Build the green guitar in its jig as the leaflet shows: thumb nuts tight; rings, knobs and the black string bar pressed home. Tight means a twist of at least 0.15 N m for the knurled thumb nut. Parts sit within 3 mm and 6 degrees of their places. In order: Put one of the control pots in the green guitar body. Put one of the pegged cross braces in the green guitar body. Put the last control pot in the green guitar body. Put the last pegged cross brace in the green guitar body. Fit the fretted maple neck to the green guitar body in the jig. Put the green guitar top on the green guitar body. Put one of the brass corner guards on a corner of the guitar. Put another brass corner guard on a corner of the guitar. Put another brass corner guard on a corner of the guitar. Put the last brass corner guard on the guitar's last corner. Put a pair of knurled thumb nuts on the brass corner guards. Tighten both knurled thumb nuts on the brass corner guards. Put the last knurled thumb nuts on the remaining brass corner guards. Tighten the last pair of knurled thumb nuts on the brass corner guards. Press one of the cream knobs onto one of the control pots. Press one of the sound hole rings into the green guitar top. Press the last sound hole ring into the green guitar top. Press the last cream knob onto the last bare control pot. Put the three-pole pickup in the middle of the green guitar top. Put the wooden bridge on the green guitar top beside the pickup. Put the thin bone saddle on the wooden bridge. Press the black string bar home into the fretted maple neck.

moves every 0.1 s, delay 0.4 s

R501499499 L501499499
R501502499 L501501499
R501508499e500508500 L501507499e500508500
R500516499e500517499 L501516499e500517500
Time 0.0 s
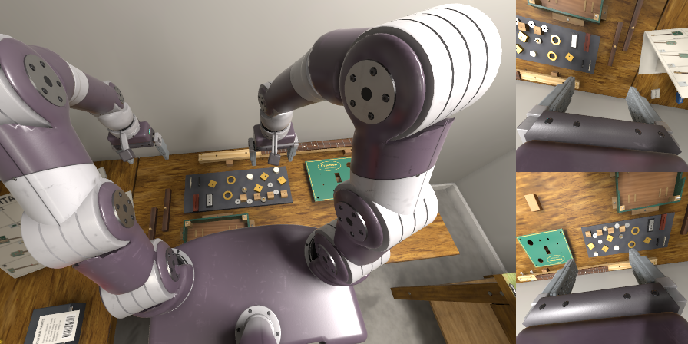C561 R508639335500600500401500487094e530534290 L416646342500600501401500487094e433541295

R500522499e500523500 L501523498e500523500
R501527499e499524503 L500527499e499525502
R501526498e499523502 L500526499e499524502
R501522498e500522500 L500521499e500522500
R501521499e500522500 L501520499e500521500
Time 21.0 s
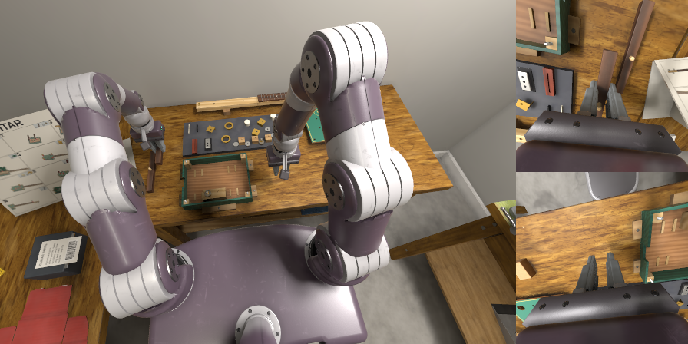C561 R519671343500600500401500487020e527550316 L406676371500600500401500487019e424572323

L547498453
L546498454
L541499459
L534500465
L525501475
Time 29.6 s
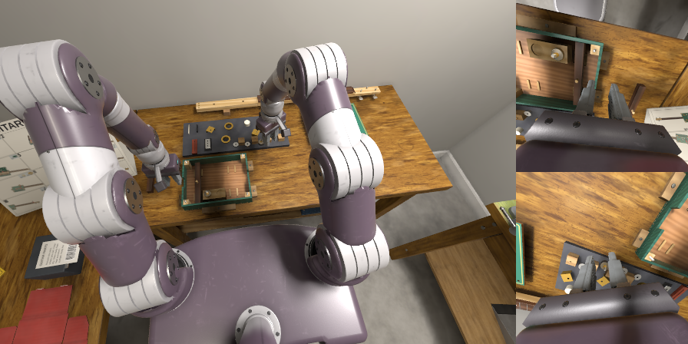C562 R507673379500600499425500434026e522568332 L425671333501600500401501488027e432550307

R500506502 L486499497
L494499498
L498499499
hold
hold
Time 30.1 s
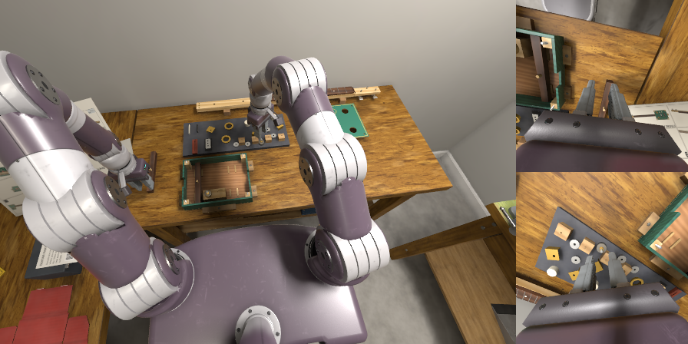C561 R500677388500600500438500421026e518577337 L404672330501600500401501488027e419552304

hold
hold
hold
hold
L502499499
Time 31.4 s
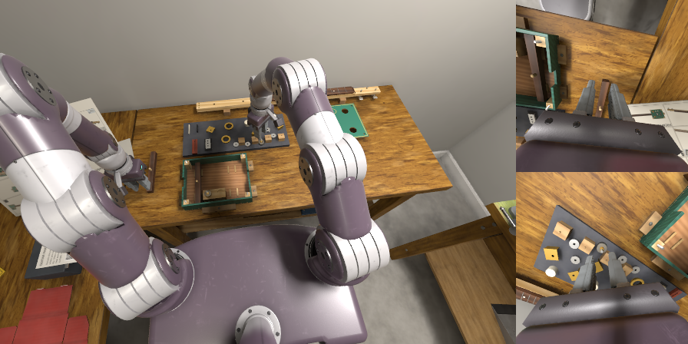C561 R500678389500600500438500421026e518577337 L402672330500600500401500488027e418552303

hold
hold
hold
R501499499500500500474
hold
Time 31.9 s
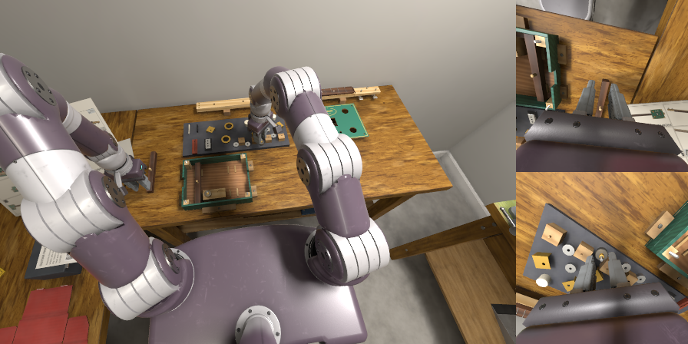C561 R500686389500600500438500421026e517583339 L402672330500600500401500488027e418552303

hold
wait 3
R500490499
R500479499
R499464497
R497455494
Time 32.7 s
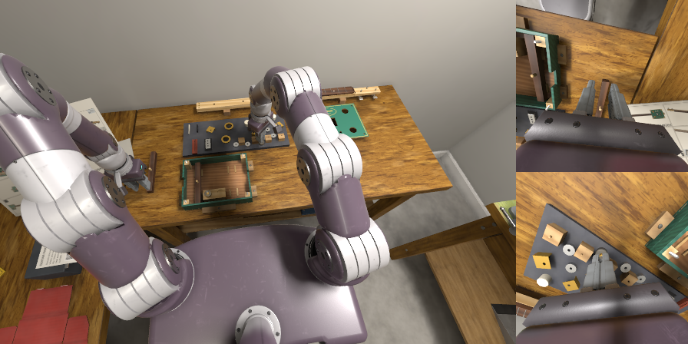C561 R500686389500600500438500421004e517583339 L402672330500600500401500488027e418552303

R491464483
R483481470
R474494457
R467498447
R464499440
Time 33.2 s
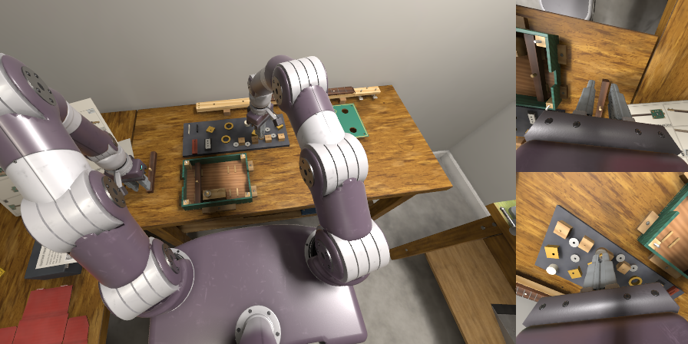C561 R499673388500600501438500421004e518574335 L402672330500600500401500488027e418552303

R463499439499499500500
R464499440
R465499442 L501499499
R469499448
R473500455
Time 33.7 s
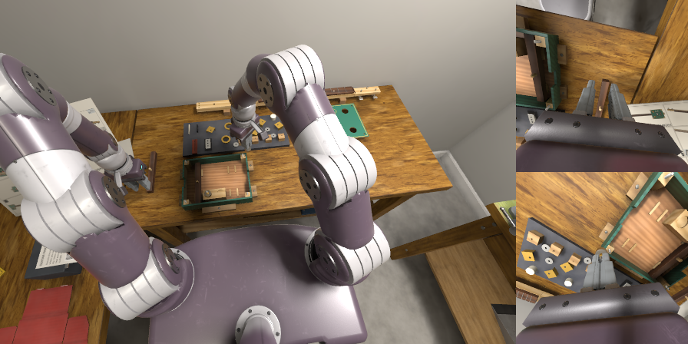C561 R486669366500600501438501421004e510562323 L402672330500600500401500488027e418552303

R480500465
R486502476
R492509486
R497515493
R500514497
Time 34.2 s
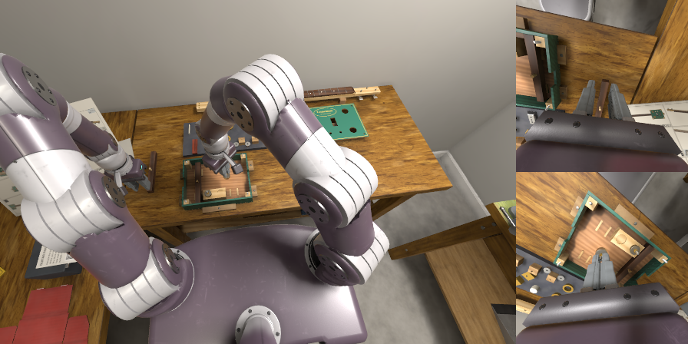C561 R468669339501600501439501421004e500557309 L402672330500600500401500488027e418552304

R501509498
hold
hold
hold
hold
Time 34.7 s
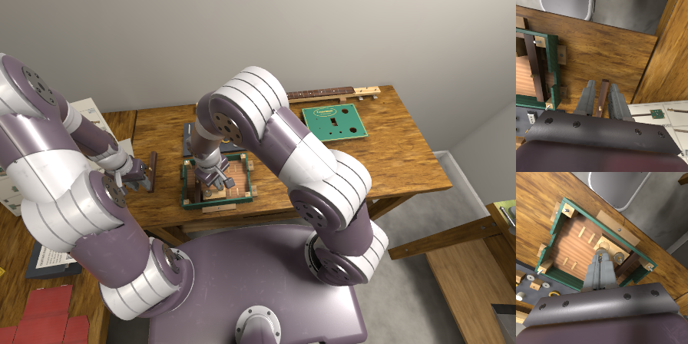C561 R464674332501600500439500421004e495560307 L402672330500600500401500488027e418552304

hold
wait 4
R500500499502499499500
R500502498504499498500
R500503497505500497500
R499503496505500496500
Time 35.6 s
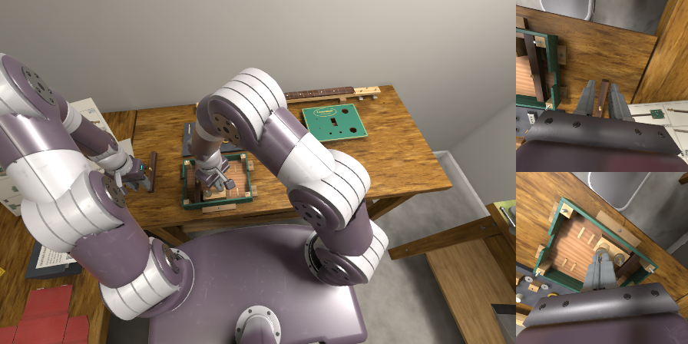C561 R464675332500600500439500421004e495561307 L402672330500600500401500488027e418552304

R499502496505500496500
R500503497504500497500
R501504498
R501505499501500500500
R501505499
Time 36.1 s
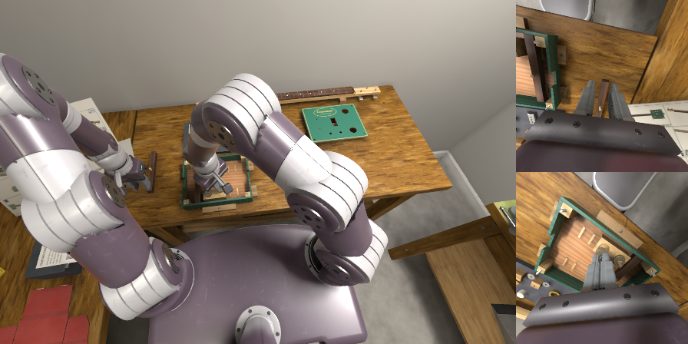C561 R463676331505600506439507421004e492562305 L402672330500600500401500488027e418552304

R501505499
R501505498
R501504498
R501502498
R501501499
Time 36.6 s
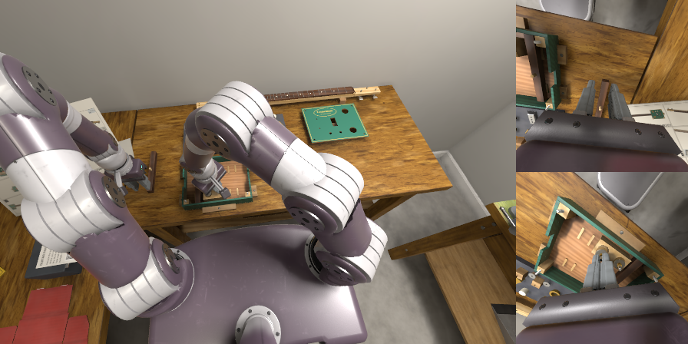C561 R463679330507599510440512421004e490564304 L402672330500600500401500488027e418552304

R500500499
R500500500
hold
hold
R501499499499500501500
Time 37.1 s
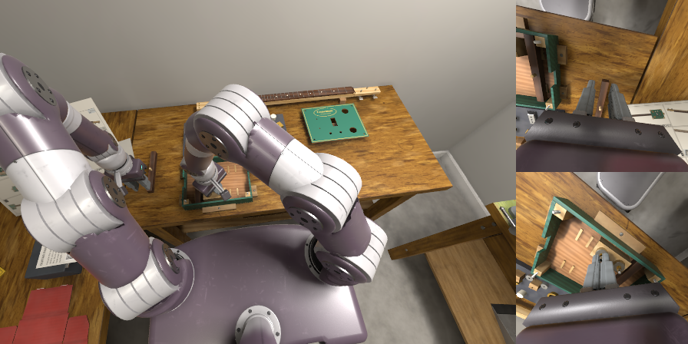C561 R463681330507599510440512421004e489565304 L402672330500600500401500488027e418552304

R502500499497500502500
R502500500494500504500
R503501500494500505500
R502501501495500504500
R502500501497500503500
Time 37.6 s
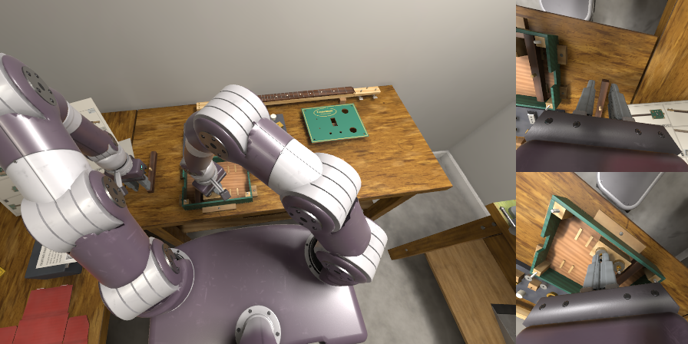C561 R463681330507599509440511421004e489565304 L402672330500600500401500488027e418552304

R501500500
hold
hold
R501500499500500500515
hold
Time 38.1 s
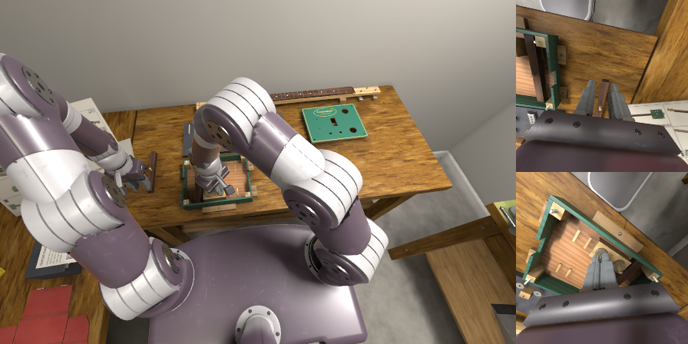C561 R463681331500600500439500421004e492565308 L402672330500600500401500488027e418552304

hold
hold
hold
hold
hold
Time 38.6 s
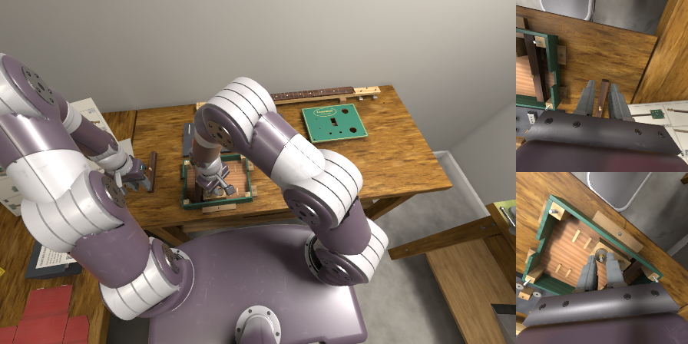C561 R463682331500600500439500421019e492565308 L402672330500600500401500488027e418552304

hold
R501489499 L501499500500498500511
R502480500 L501499501500494500500
R508474501 L500499504500487500500
R516475502 L499499507500478500500
R529483506 L498500510500469500500
R542494509 L497500513500464501500
R553499511 L498500513500461501500
R560499513 L498500514500459501500
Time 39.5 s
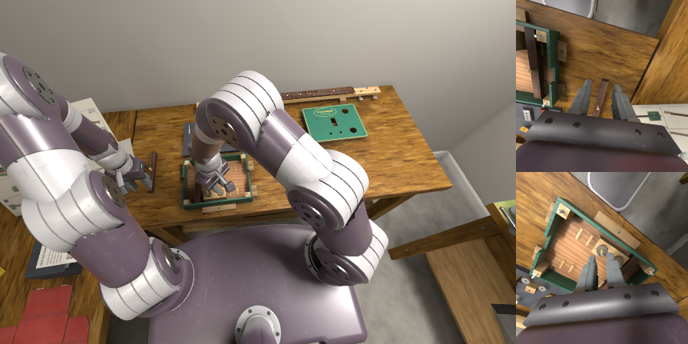C561 R464675331500600500439500421019e495561307 L402672331501600500402501479038e418553304

R563499513 L497500514500459500500
R563500513 L497500513500460500500
R563500513e534494515 L497500513500459500500e498504503
R564499513 L497501514500458501500e499507507
R561499513 L497501514500459501500e499508507
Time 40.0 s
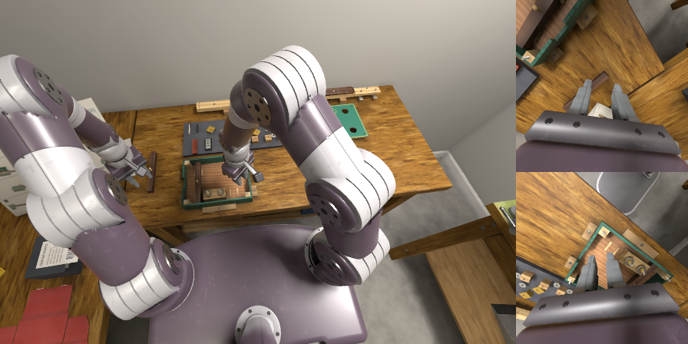C561 R486671336499600500439500421019e509554309 L400672337500600500435500424038e418555307

R558500513 L497500514500459501500e499507507
R550500511 L497500513500459501500e499507506
R542499509 L497500514500459501500e499507506
R531499506 L497501513500459500500e498508506
R522499504 L496500514501459501500e498508506
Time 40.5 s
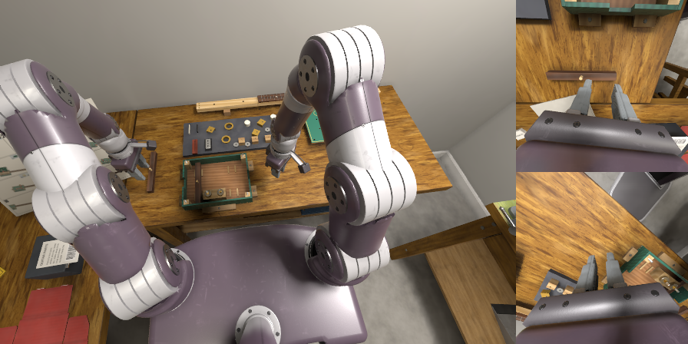C561 R518671343499600500439499420019e527551316 L398673345501600500504500400038e417559311

R513500502500500499500 L496500514500459501500e498508506
R507500501 L496500514500459501500e499508506
L497501513500460500500e498509506
L497500512501462501500e499508506
L497500511500468501500e499507505
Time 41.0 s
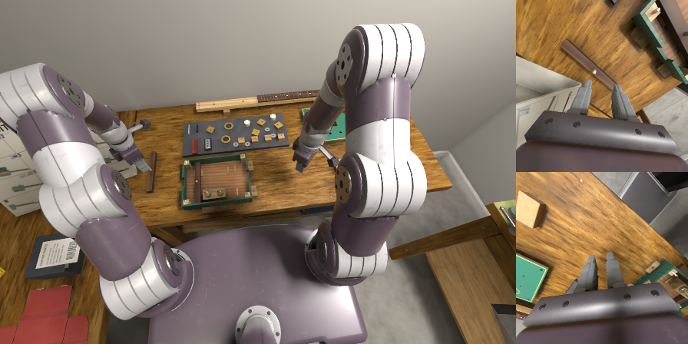C561 R537671347500600500439500420019e539551318 L396673352501600500570499428038e416563314

L498501509500473501500e499508506
L499511506500480500500e497512507
L500519504501486500500
L500523501501492500500
L500520500500496501500
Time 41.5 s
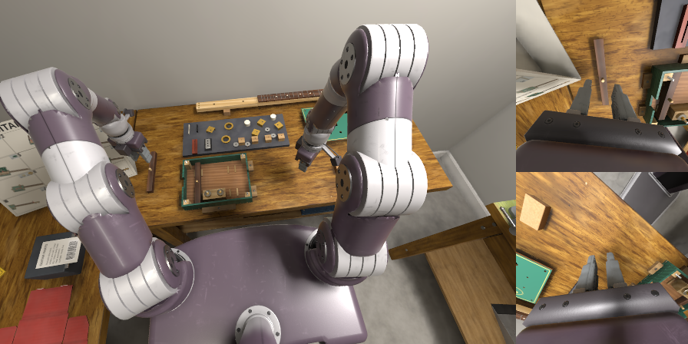C561 R539671348500600500439500421019e540551318 L394674360500600500599500489038e416567317

L500511499
L501503499501500500500
hold
hold
hold
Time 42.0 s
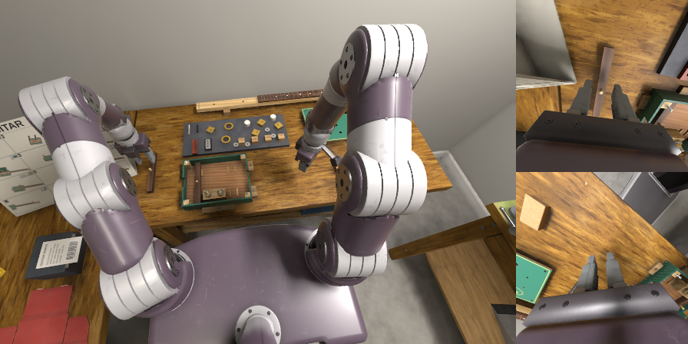C561 R539671348500600500439500421019e540551318 L394683362501600500599499512038e414574321

hold
hold
L501507500
L502515501
L503518500
L502514499
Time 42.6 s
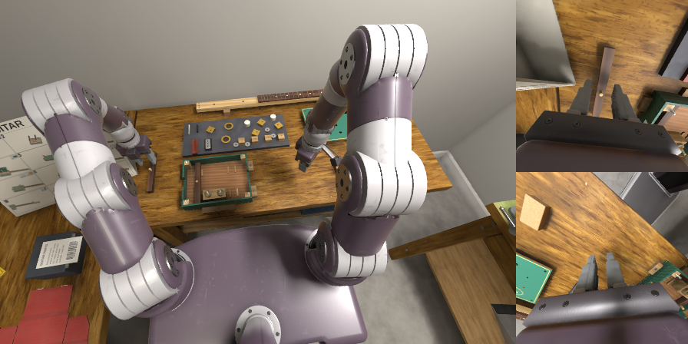C561 R539671348500600500439500421019e540551318 L394684362501600500599499513038e414575321

L501512499
L500510499
L501506499
hold
hold
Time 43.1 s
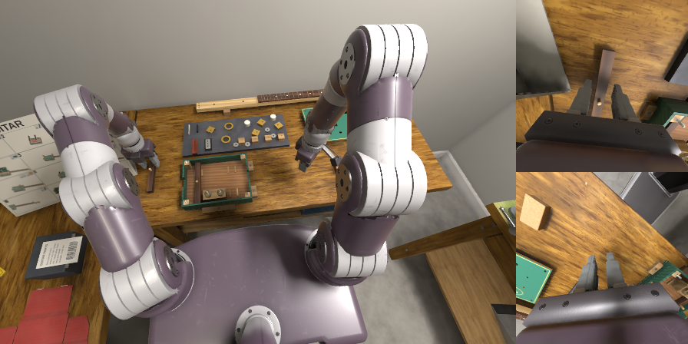C561 R539671348500600500439500421019e540551318 L394691362501600500599499512038e414580323

hold
L500499499500500500462
hold
hold
hold
hold
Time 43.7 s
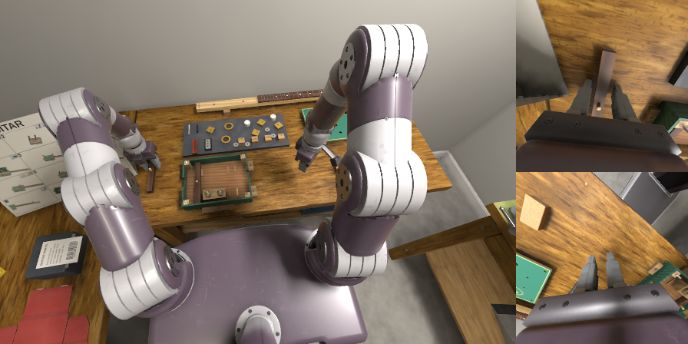C561 R539671348500600500439500421019e540551318 L394694362501600500599499512037e413582324

hold
R505499503 L500491499
R509499508 L500481499
R515500513 L501464499
R517500517 L503452499500502500500
R514499513 L508455497499508500500
R509499508 L514468495499515500500
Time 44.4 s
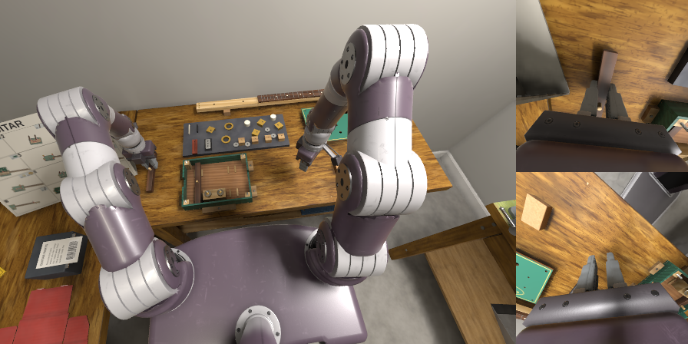C561 R540671349500600500439500421019e540551319 L394692362501600500599499512019e414581323

L522483493499525500500
L530494491500533499500
L535499489500539499500
L538499489500542499500
L539498489500543499500
